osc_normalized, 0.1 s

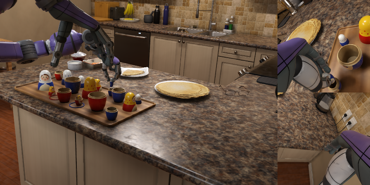R 376 -311 355, 0 0 -100, 100 0 0, 96, tips 15 -12 123, 21 106 124, 4 106 125, -13 107 122. L 645 359 94, 0 -1 -100, -95 32 0, 8, tips 15 -35 124, 24 -58 125, 7 -58 124, -10 -42 60. Base. Camera 247 -991 523, 35 88 -33, 93 -36 4

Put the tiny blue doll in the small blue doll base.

[0.000, 0.000, 0.000, 0.000, 0.000, 0.000, -1.00, 0.000, 0.000, 0.000, 0.000, 0.000, 0.000, 0.000, 0.000, 0.000, 0.000, 0.000, 0.000, 0.005, 0.009, -0.004, 0.008, -0.003, 0.005, 1.00, 0.006, -0.015, -0.007, -0.001, 0.011, 0.000, 0.000, 0.000, 0.000, 0.000, 0.000, 0.000, 0.000, 0.000, 0.000]
